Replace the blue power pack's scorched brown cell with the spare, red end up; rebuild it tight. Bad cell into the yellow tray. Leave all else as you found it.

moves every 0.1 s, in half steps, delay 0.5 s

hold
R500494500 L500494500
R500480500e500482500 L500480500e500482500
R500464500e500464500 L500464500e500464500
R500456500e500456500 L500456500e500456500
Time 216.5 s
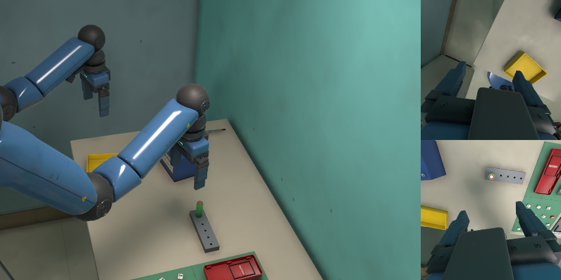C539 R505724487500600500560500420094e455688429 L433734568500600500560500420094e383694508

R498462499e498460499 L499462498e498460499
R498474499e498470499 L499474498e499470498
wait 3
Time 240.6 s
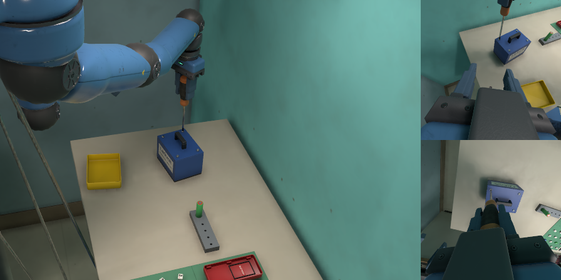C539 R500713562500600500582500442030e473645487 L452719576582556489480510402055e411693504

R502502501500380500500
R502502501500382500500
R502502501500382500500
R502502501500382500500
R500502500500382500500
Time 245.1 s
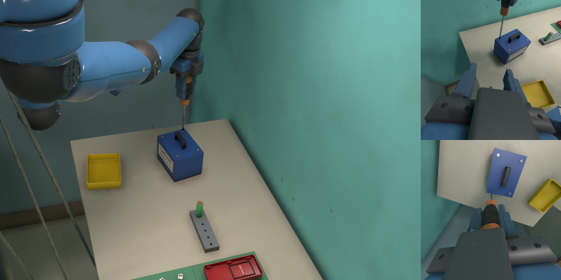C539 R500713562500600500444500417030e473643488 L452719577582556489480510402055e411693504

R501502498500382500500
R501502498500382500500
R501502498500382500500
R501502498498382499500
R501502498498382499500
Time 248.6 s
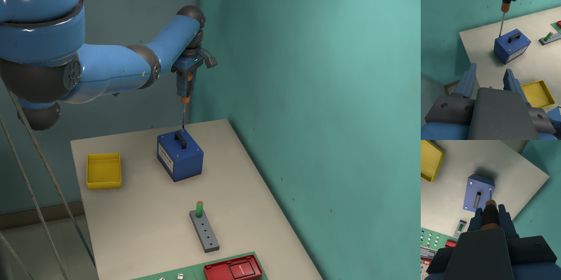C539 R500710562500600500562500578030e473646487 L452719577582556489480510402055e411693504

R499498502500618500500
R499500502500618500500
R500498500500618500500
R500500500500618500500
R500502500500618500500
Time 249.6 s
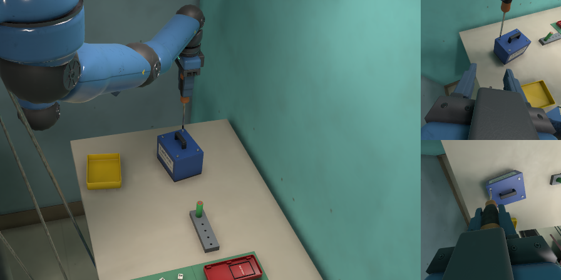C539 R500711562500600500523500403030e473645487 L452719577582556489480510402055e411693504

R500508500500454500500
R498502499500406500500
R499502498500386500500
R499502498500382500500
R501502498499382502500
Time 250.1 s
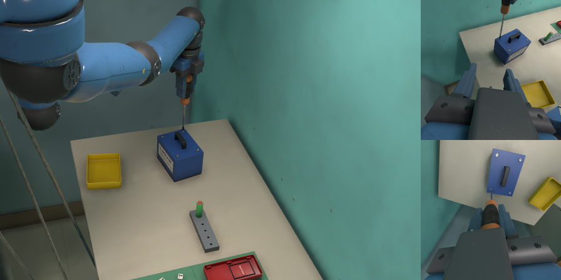C539 R500712562500600500433500425030e473644488 L452719577582556489480510402055e411693504

R501502498499380502500
R499502498500380500500
R499502498500382500500
R501502498500382500500
R501502498500382500500
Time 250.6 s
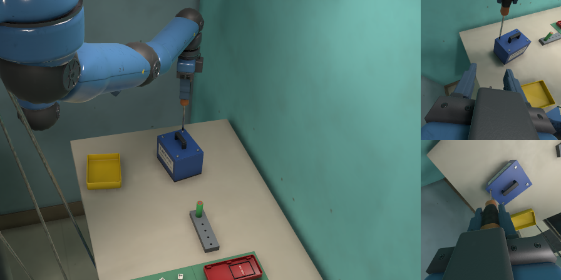C539 R500713562500600500506500400030e473645487 L452719577582556489480510402055e411693504

R501502498500382500500
R501502498500382500500
R500502500500382500500
R500502500501382498500
R500502500501382498500
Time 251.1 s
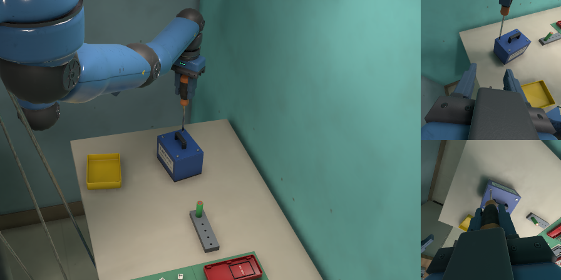C539 R500713562500600500593500462030e473645487 L452719577582556489480510402055e411693504

R502502501500382500500
R502502501500380500500
R502502501500380500500
R500502500500382500500
R500502500500382500500
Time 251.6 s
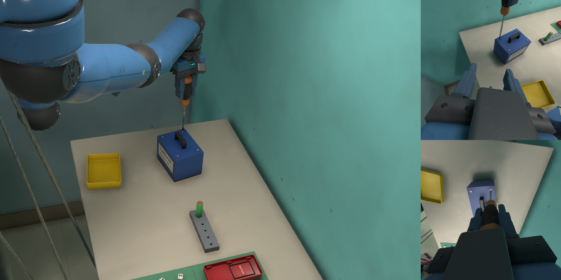C539 R500713562500600500575500567030e473645487 L452719577582556489480510402055e411693504

R500502500500382500500
R500502500500390500500
R500504500500430500500
hold
hold
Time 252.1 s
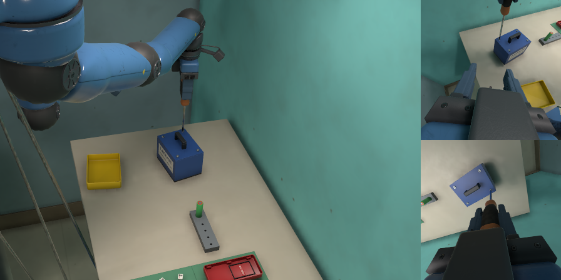C539 R501713562500600500473500596030e474645487 L452719577582556489480510402055e411693504

hold
R500492500
R500482500500508500500
R500484500500550500500
R499492498500594500500
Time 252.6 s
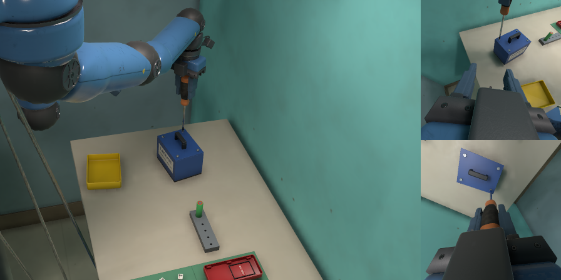C539 R501713562500600500414500551030e474644488 L452719576582556489480510402055e411693504

R499498498500614500500
R500498500500618500500
R500498500500618500500
R500498500500618500500
R499500498500618500500
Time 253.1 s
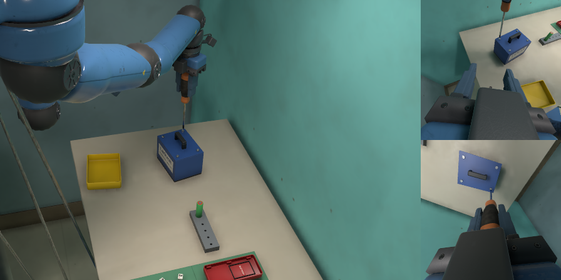C539 R501710562500600500423500564030e473645487 L452719577582556489480510402055e411693504

R499500498500618500500
R498500499498618499500
R498498501500620500500
R498498501500620500500
R498500499500618500500
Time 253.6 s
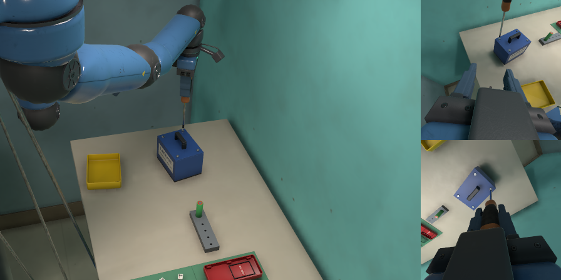C539 R501710562500600500522500597030e473646487 L452719577582556489480510402055e411693504

R500498500500618500500
R500500500500618500500
R500498500500618500500
R500498500500618500500
R500500500500618500500
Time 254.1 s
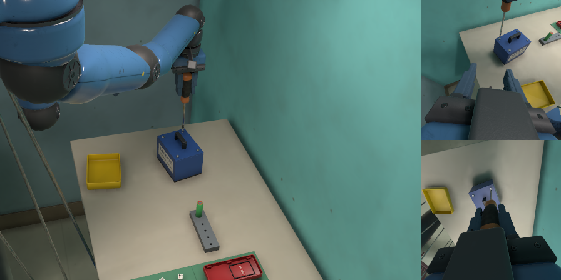C539 R500710562500600500598500522030e473646487 L452719577582556489480510402055e411693504

R500500500500618500500
R499500502500618500500
R501502502500618500500
R502504501501618498500
R501504498501612498500
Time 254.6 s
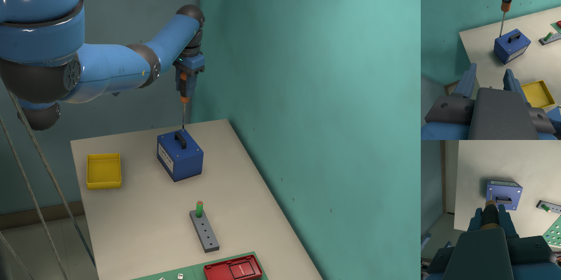C539 R500710562500600500563500422030e473645487 L452719577582556489480510402055e411693504

R498508499500570500500
R500510500500516500500
R500508500500454500500
R498504499500406500500
R499502498500384500500
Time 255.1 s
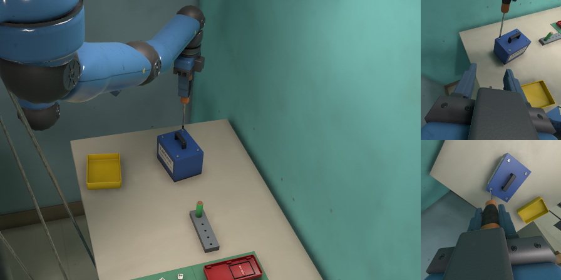C539 R500711562500600500458500409030e473644488 L452719577582556489480510402055e411693504

R501502498499380502500
R501502498499380502500
R499502498500382500500
R499502498500382500500
R499502498500380500500
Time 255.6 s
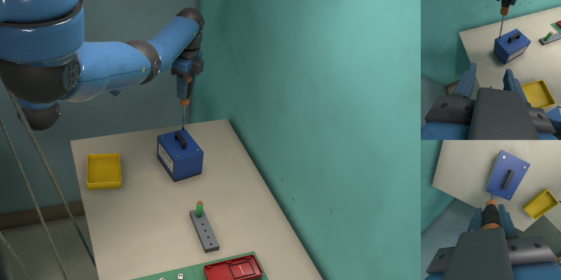C539 R500713562500600500462500408030e473644488 L452719576582556489480510402055e411693504

R501502498500382500500
R501502498500382500500
R501502498500382500500
R500502500500382500500
R500502500500382500500
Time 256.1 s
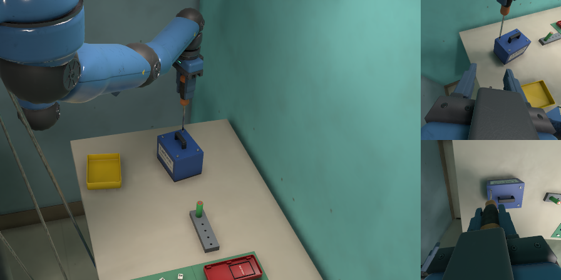C539 R500713562500600500558500419030e473645487 L452719577582556489480510402055e411693504

R501502498500382500500
R501502498500380500500
R500502500500380500500
R500502500500382500500
R500502500500382500500
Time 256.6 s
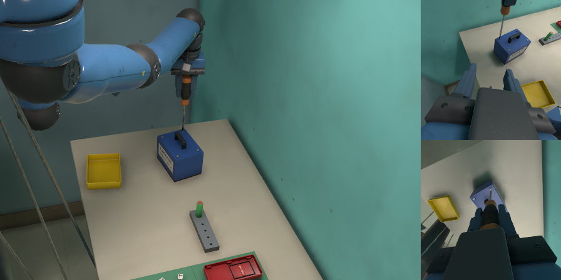C539 R500712562500600500596500528030e473645487 L452719577582556489480510402055e411693504

R500502500500382500500
R500502500500382500500
R500502500500382500500
R500502500500390500500
R500502500500430500500
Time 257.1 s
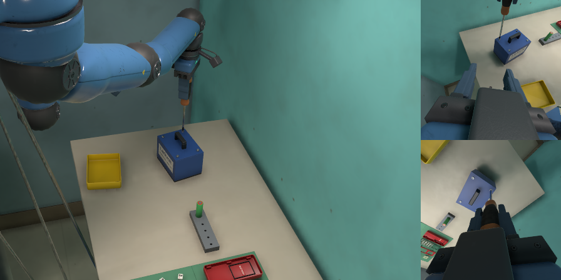C539 R500712562500600500517500599030e474645487 L452719577582556489480510402055e411693504

hold
R500504500500496500500
hold
hold
R500492500
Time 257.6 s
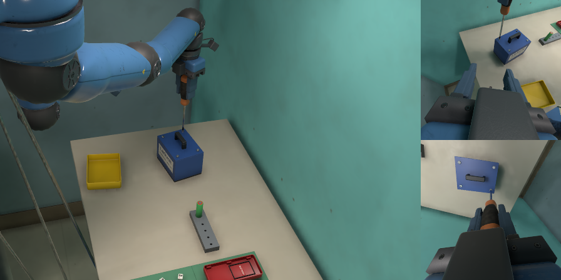C539 R501712562500600500420500561030e474644487 L452719577582556489480510402055e411693504

R500482500500510500500
R500484500500550500500
R499494498500594500500
R499498498500614500500
R498498499500618500500
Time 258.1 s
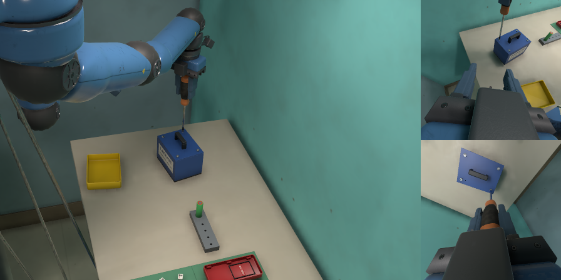C539 R501712562500600500414500551030e474644488 L452719576582556489480510402055e411693504

R500498500500618500500
R500498500500618500500
R499500498500618500500
R499500498500618500500
R498498499500618500500
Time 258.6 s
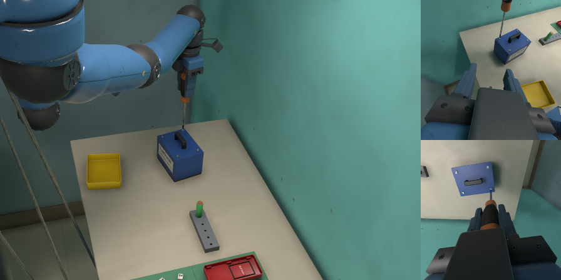C539 R501710562500600500457500590030e473645487 L452719577582556489480510402055e411693504

R498498501500618500500
R498498499500618500500
R500498500500620500500
R500500500500620500500
R499498502500618500500
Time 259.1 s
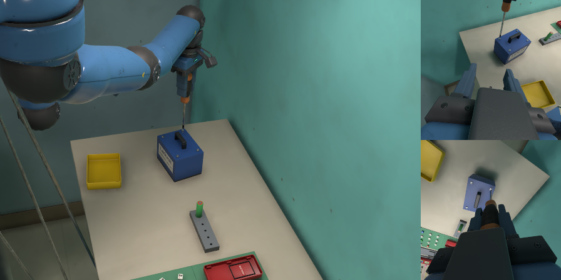C539 R500710562500600500562500578030e473646486 L452719577582556489480510402055e411693504

R500498500500618500500
R500498500500618500500
R500502500500618500500
R500500500500618500500
R500500500500618500500
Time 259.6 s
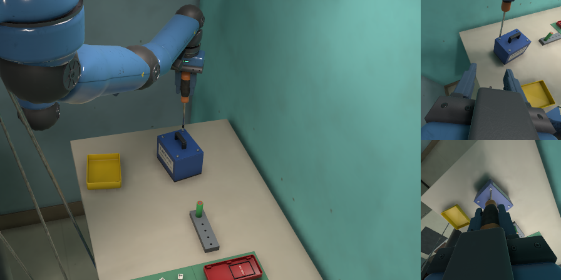C539 R500710562500600500598500478030e473646487 L452719577582556489480510402055e411693504

R502502501500618500500
R502504501500618500500
R500504500502610499500
R500508500501570498500
R498512499500516500500
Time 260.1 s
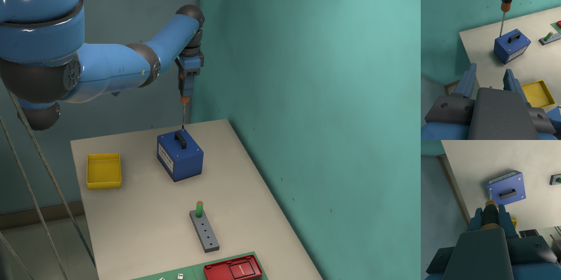C539 R500710562500600500523500403030e473645487 L452719577582556489480510402055e411693504

R498506499500454500500
R500504500500406500500
R500504500499386502500
R500504500499382502500
R499504498500380500500
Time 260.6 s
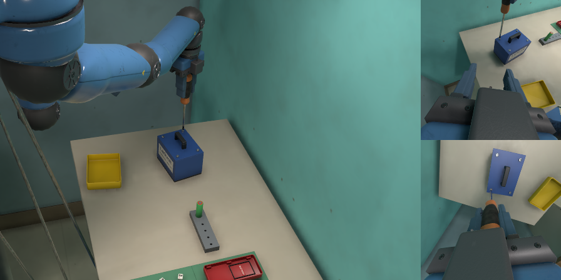C539 R500712562500600500433500426030e473645487 L452719577582556489480510402055e411693504

R499504498500380500500
R499504498500380500500
R501504498500380500500
R501504498500382500500
R501504498500382500500
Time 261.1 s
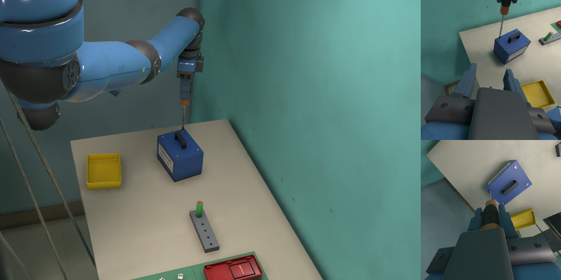C539 R500712562500600500506500400030e474643488 L452719576582556489480510402055e411693504

R501504498500380500500
R501504498500380500500
R501504498500380500500
R500504500500382500500
R502504501500382500500
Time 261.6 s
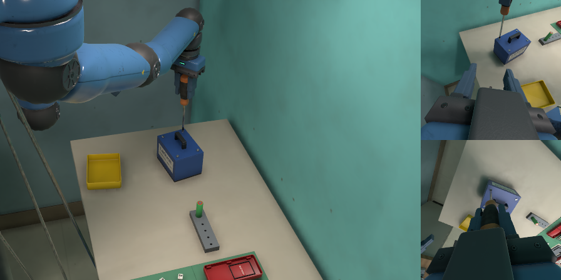C539 R500712562500600500592500462030e473645487 L452719576582556489480510402055e411693504

R502504499500380500500
R502504499500380500500
R500504500500382500500
R500504500500382500500
R500504500500380500500
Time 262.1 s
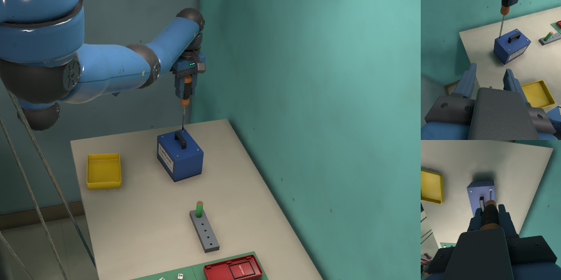C539 R500712562500600500575500566030e473645487 L452719576582556489480510402055e411693504

R500504500500380500500
R500504500500388500500
R500504500500430500500
R500504500500476500500
hold
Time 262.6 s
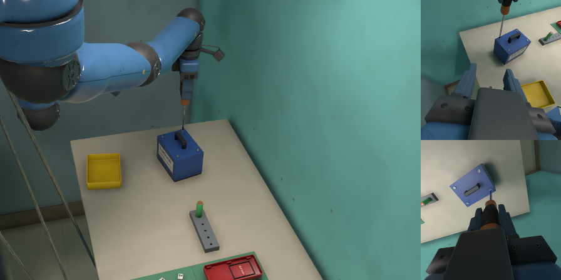C539 R500712562500600500473500596030e474644487 L452719576582556489480510402055e411693504

hold
R500492500
R498482499500508500500
R491482495500548500500
R480488489500592500500
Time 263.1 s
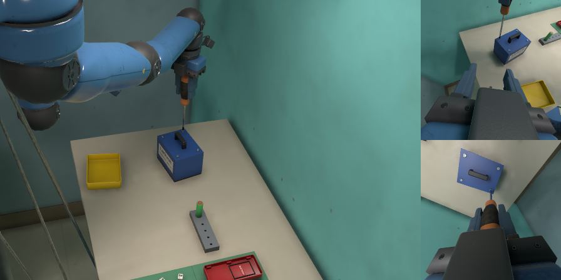C539 R501712562500600500414500552030e474644488 L452719576582556489480510402055e411693504

R466494481500610500500
R457496476500614500500
R451500475500616500500
R452500477500616500500
R463500482500616500500
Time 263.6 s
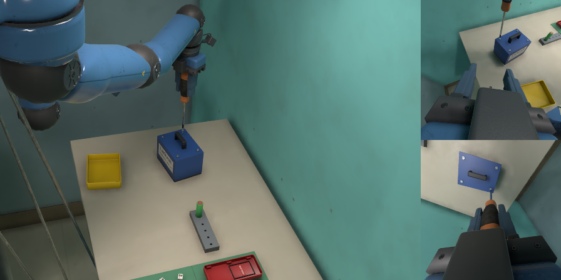C539 R500710562500600500423500564030e473646487 L452719577582556489480510402055e411693504

R476500488500616500500
R489500493499616502500
R497500497499616502500
R500498500500616500500
R500498500500616500500
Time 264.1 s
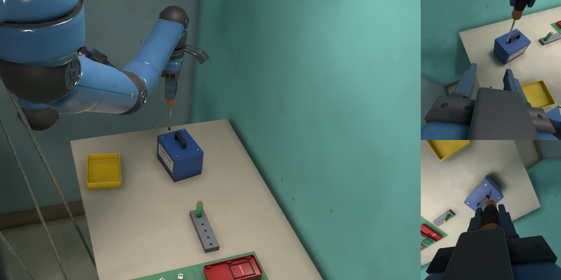C539 R489709556500600501519499598030e466660479 L452719577582556489480510402055e411693504

R500498500500616500500
R500500500500616500500
R500500500500616500500
R500500500500614500500
R500498500500614500500
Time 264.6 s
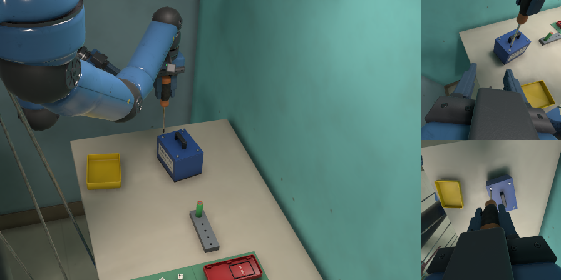C539 R486709554500600500596500528030e464662478 L452719577582556489480510402055e411693504

R500498500500616500500
R498498499500616500500
R498500499500616500500
R500506500500616500500
R501514498501608498500
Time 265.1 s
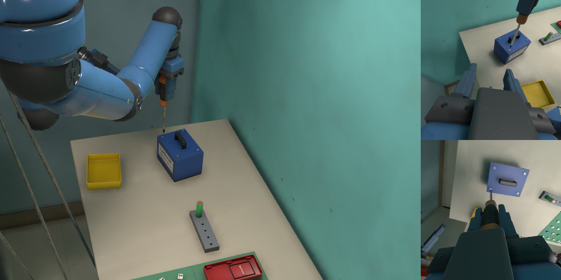C539 R486709554500600500569500427030e464662478 L452719577582556489480510402055e411693504

R501520498501566498500
R500520500500516500500
R500512500500456500500
R498504499502406501500
R498504499502384501500
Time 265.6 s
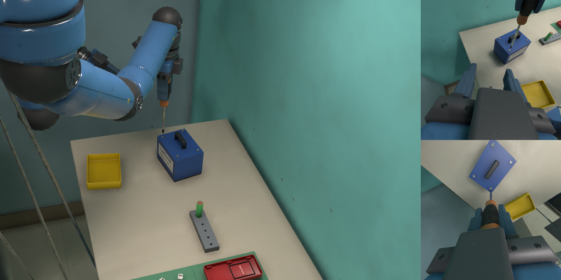C539 R485710554500600499467499406030e464662478 L452719577582556489480510402055e411693504

R500504500500380500500
R500504500499382502500
R500504500500382500500
R499502498500380500500
R499502498500380500500
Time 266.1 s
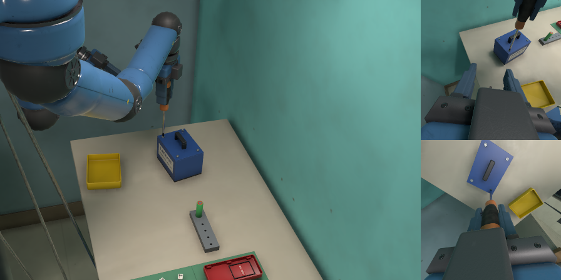C539 R485713554500600500472500404030e464662477 L452719576582556489480510402055e411693504

R501502498500382500500
R500502500500382500500
R500502500500382500500
R500502500500380500500
R501502498500380500500
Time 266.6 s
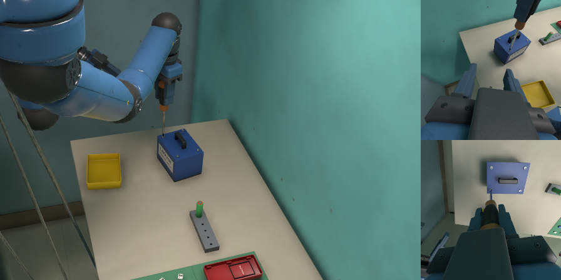C539 R485713554500600500574500433030e464663477 L452719577582556489480510402055e411693504

R502502499500382500500
R502502501500380500500
R502502501500380500500
R500502500500382500500
R500502500500382500500
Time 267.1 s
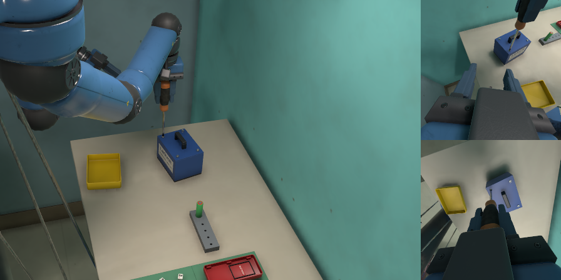C539 R485713554500600500593500536030e464663477 L452719576582556489480510402055e411693504

R500502500500380500500
R502502501500380500500
R502502501500382500500
R500502500500390500500
R500502500500430500500
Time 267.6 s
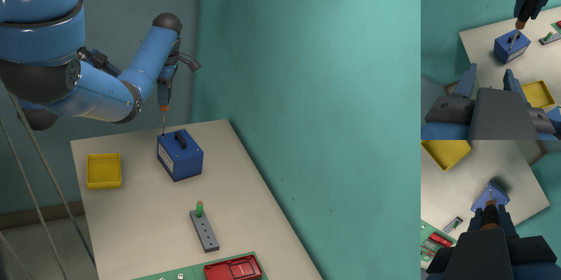C539 R486713554500600500509500600030e464663477 L452719576582556489480510402055e411693504

R500502500500474500500
hold
hold
R500492500
R500482500500508500500
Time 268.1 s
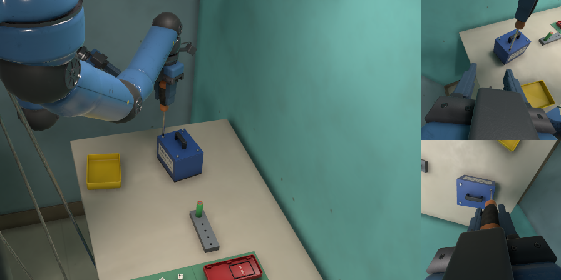C539 R486713554500600500416500555030e464663477 L452719577582556489480510402055e411693504

R500484500500548500500
R501492498500594500500
R501498498500614500500
R499498498500618500500
R498498499500618500500
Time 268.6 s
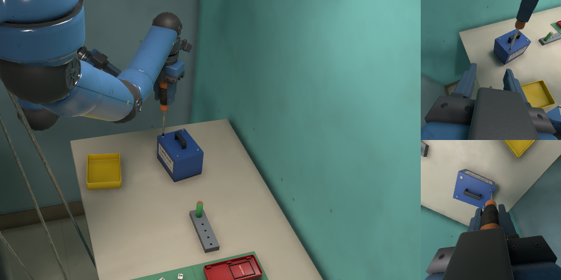C539 R486713554500600500411500545030e464663477 L452719577582556489480510402055e411693504

R498500499500618500500
R500500500500618500500
R500500500500618500500
R500498500500618500500
R498498499500618500500
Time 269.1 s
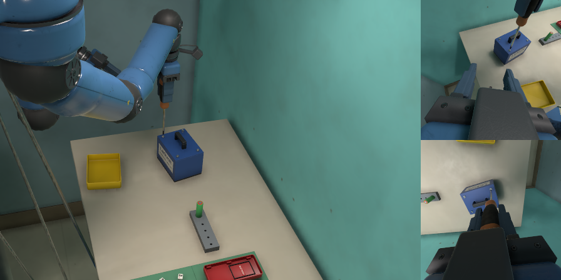C539 R486711554500600500471500596030e464663477 L452719577582556489480510402055e411693504

R498498499500618500500
R498500499500620500500
R499500502500618500500
R499498502500618500500
R500498500500618500500
